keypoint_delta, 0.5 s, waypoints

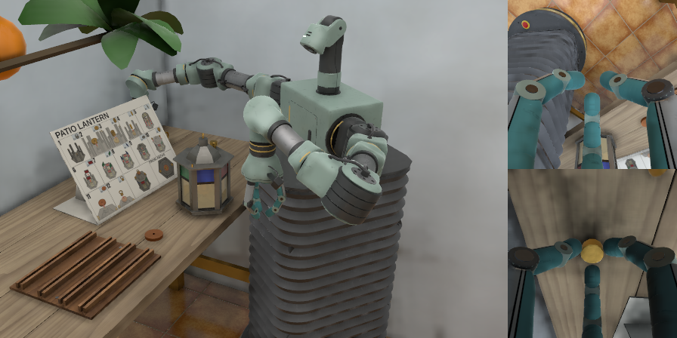R -417 824 1977, 0 100 0, 57 0 -82, 27, tips 0 -21 146, 19 11 146, -19 11 146. L 25 645 1135, 0 100 0, -63 0 -77, 19, tips 0 18 146, 15 -9 146, -14 -9 147. Base. Camera 854, 1 43 90, 100 -1 0

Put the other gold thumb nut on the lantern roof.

R500505500510501483488501516t500508498i491495497m509495497 L500500500497500497503500504t500500500i500500500m500500500 B500500500
